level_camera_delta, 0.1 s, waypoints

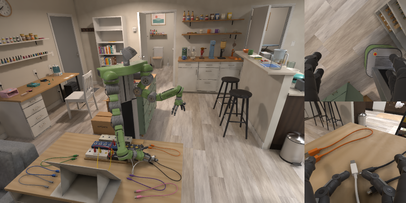R -43 957 1026, 79 46 41, 46 1 -89, 126, tips 18 -83 142, 18 82 143, -18 20 147, -18 -19 146. L 249 872 1572, 0 100 0, -79 0 -61, 126, tips 18 74 147, 18 -74 147, -18 -74 147, -18 74 147. Base. Camera 1775, -2 43 90, 100 4 0

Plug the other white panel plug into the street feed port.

R500512500499500501500t500500500i500500500m500500500r500500500 L500500501500500500500 B500500500
